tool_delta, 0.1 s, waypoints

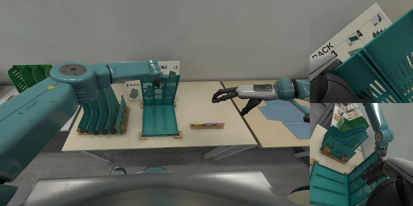R 298 341 241, -15 98 10, -88 -18 45, 96, tips 15 -12 123, 21 106 124, 4 106 125. L 21 467 498, 11 99 0, 4 0 -100, 0, tips 16 -36 124, 22 -49 125, 4 -49 124. Base. Camera 681, 0 80 60, 100 0 0

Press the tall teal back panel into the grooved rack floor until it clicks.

R499501500500500502500 L501500495501499501500t502481493i498510496m501505497 B500500500
